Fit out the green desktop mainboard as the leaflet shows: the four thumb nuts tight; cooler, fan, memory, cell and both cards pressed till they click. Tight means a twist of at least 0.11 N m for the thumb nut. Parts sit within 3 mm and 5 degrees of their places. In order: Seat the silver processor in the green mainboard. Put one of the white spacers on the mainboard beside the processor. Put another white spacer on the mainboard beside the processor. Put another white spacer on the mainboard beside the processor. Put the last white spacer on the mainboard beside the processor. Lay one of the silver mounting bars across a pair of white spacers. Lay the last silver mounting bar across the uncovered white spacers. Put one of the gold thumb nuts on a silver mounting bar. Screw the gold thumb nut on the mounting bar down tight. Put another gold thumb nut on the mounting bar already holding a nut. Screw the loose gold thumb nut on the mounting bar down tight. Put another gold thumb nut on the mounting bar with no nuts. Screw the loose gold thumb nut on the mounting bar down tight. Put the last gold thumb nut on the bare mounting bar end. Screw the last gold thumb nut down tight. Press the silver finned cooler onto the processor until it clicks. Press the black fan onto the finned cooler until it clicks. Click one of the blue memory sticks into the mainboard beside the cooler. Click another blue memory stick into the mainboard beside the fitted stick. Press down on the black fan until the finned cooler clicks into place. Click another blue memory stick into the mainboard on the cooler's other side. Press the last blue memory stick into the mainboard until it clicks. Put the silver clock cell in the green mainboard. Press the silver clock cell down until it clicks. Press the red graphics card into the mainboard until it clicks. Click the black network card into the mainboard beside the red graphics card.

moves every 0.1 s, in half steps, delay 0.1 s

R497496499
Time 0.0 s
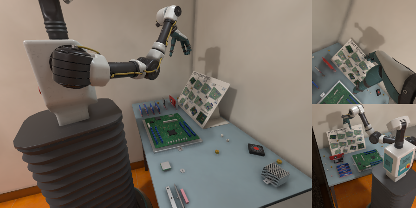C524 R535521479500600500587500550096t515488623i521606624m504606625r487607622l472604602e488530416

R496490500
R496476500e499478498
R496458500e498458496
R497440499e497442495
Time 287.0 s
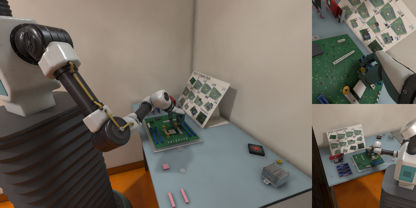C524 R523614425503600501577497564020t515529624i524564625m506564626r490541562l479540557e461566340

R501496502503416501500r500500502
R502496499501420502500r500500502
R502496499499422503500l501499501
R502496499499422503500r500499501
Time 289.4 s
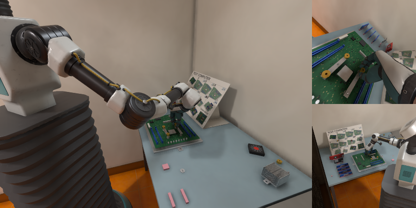C524 R524614425499600502464498593010t515534624i524559626m507560626r490540566l479539559e480552347

R496496502502582499500r500500497l501500497
R496496502502578499500r500500497
R497494504502578499500l500500498
R497494504501580497500t501512497i499493498m500493497r500500497l500500498
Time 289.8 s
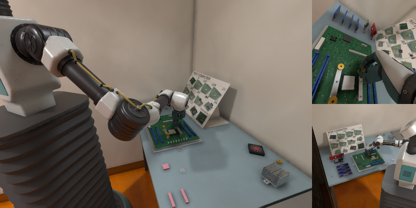C524 R524614425500600503518497598008t515536624i524559625m506559625r490540562l479539555e475552335

R497496504499584498500t501509497i499495498m500494497l500501498
R496496502499592498500t501512496i499494498m500493497r500501497l500501498
R499496503499602498500t501513496l500501498
R499496503499612498500t501514495i498493497m500492496
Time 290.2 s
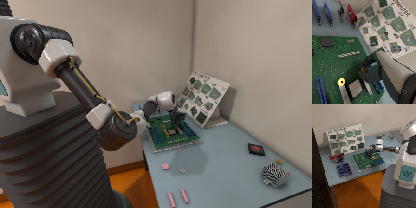C524 R523614425502600502567497574009t515535624i524559625m506559625r490540559l479540553e464563337

R499496503499616498500r500501499l500501499
R499496503499618498500
R499496503497618499500
R499494503498616501500i499494498m499493497r499501499
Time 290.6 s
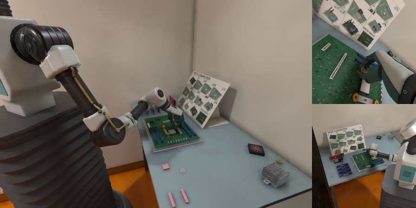C524 R523614426503600501600497507009t515535624i523559625m506558625r490541557l478541551e450575357

R499494503498618501500
R498494501498616501500
R500494500498616501500
R500494500498596501500t501508498i499497499m500496498
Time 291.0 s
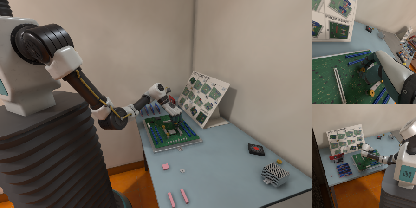C524 R523614426503600499576497435009t514535624i524558625m506558625r490542556l478541551e450573382

R497494499498556501500t500501500i500499500m500499500
R497496499498496501500t500498500i500502500m500502500
R496496497498440501500t501496500i500504500m500503500
R496496497500402500500
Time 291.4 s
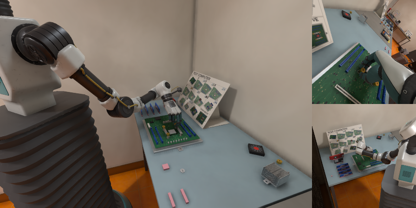C524 R524614426502600497544497410011t514533624i524559625m506560626r490542556l478541551e455568392

R496496497500386500500i500502500m500502500
R496496497500382500500t500499500i500501500m500502500r500499502l500499502
R497498499500382500500t500499500i500501500r500498503l500499504
R497498499500382500500r500499506l500499503
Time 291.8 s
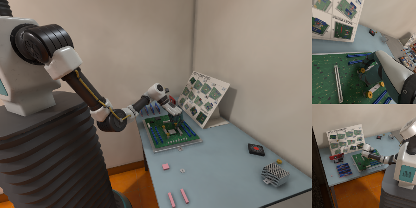C524 R524613426503600498592497460017t515531624i524563625m506563625r490542557l478541552e449575374

R497498499502382499500i500501500m501501500l501498503
R497498499503382501500r500500502l501498503
R497496499501382502500r500500502l501499503
R497496499501388502500r500500502
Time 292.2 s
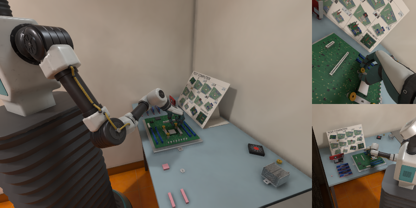C524 R523614425504600500593496537019t514530624i524564625m506564625r490540562l479539556e455572348

R500496500503400501500r500500502
R500496500503410501500r500500502l500500501
R501496502501416502500r500500502l500500501
R500498500501420502500
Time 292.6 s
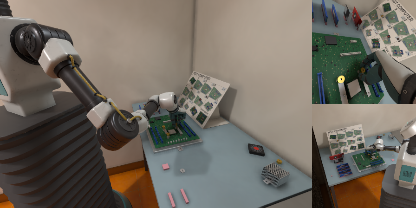C524 R523614425503600502547497588019t514530624i524564625m507564625r490540565l479539558e469558335

R503496501501422502500
R503496501501422502500
R501494502499420503500
R501494502499416503500
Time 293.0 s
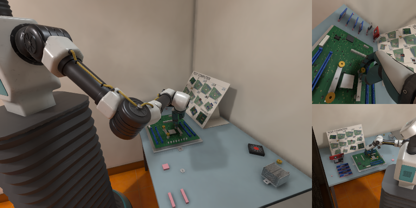C524 R524614425501600503495497600020t514530624i524564625m507564625r490540566l478539559e478551338

R499494503499406503500
R499496503501400502500
R495494503502424504500
R495494503499462503500
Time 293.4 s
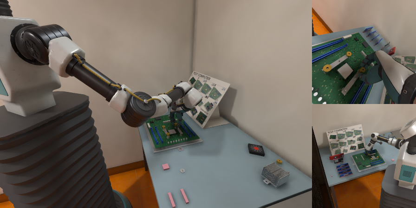C524 R524614425499600503439497579020t514530624i524564625m507564625r490540566l478539559e481553357

R495496498498490501500
hold
hold
hold
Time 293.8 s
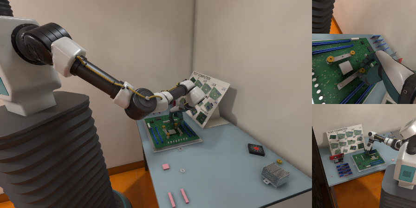C524 R524614425498600503426496568020t514530624i524564625m507564625r490540566l478539559e482553364

Rt501503501i500498501m500496500
R498496501500502500500t501504500i500496500m500495500
R498496501500504500500t500505500i500495500m500495500
R497496499500514500500t500501500i500494500m500494500
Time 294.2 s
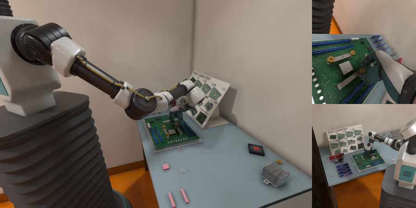C524 R524614426498600503427496568015t515532625i524562626m507561626r490540566l478539559e482553364

R496496497499546498500i500495500m500499500
R498498496499582498500t500505499i499499500m500498499
R497496495500596500500t501512496i499498498m499496497r500500498l501501499
R496496497503592501500t502515495i498494497m499493496r500500497l501501497
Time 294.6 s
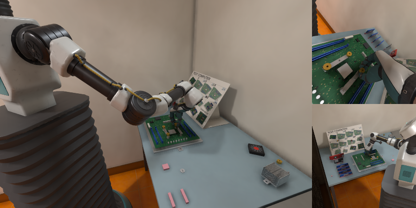C524 R524614425499600502449498586012t515532625i524559626m507559626r490540566l478539559e481553353

R496496500502584499500t502514495i498491496m499491496r500500497
R496496502502580499500t502512496r500500497l501500497
R496494502502578499500r500500497
R496494502502580499500r500500497l500500498
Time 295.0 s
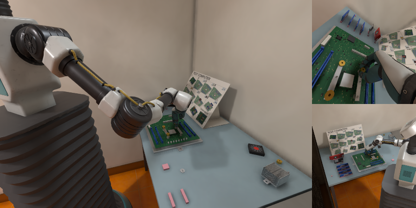C524 R524614425500600503504497600008t515536624i524559625m506559625r490540563l479539556e477551337

R496494502499582498500t501513496m500493497r500500497l500500498
R496494502499584498500
R497494504499592498500r500501497l500501498
R497494504499602498500
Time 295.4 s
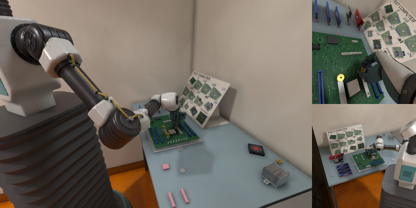C524 R523614425501600502555497583009t515535624i523559625m506558625r490540559l479539553e467559335

R499494503499610498500
R499496503499614498500
R499494503499618498500r500501499l500501499
R499494503499618498500
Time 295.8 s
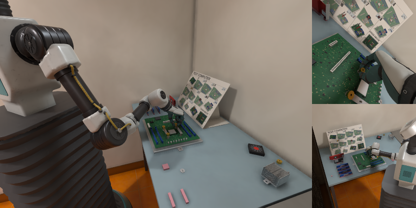C524 R523614425503600501596497526009t515535624i523559625m506558625r490541557l478540552e453573351

R499494503497616499500
R499494503498616501500i499493498r499501499
R498494501498616501500
R500494500498618501500
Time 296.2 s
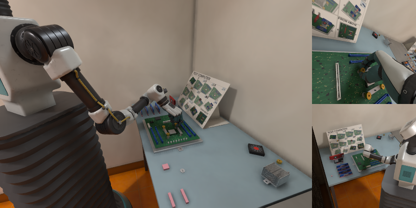C524 R523614426503600499587497451009t514535624i523558625m506558625r490542556l478541551e449575376

R498494501498598501500t501508498i499497499m500496498
R498494501498554501500t500501500i499500500m500499500
R497494499498496501500t500498500i500502500m500502500
R496496497500440500500t501496500i500504500m500503500
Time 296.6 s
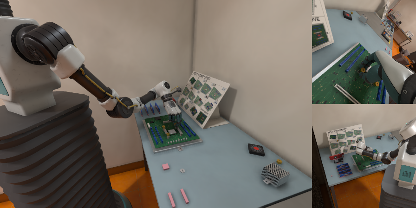C524 R524614426502600497542497409010t513534624i524559625m506559626r489543556l478541551e455568393

R496496497500402500500t501496500i500504500m500504500
R496498497500386500500m500503500
R496496497500384500500r500500502l500499501
R496498497500384500500i500501500r501497503l501497503
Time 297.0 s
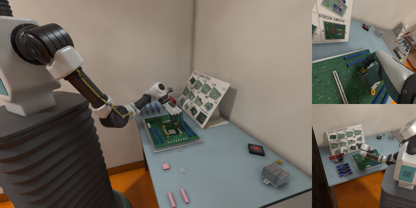C524 R524613426503600498582496443018t514530624i524563625m506563626r489543556l478541551e450574379

R497498499500384500500m500501500r501498506l501498505
R497498499500382500500t501500500r500499503l501499503
R497498499503382501500r500500502l500500502
R497496499503382501500r500500502l500501503
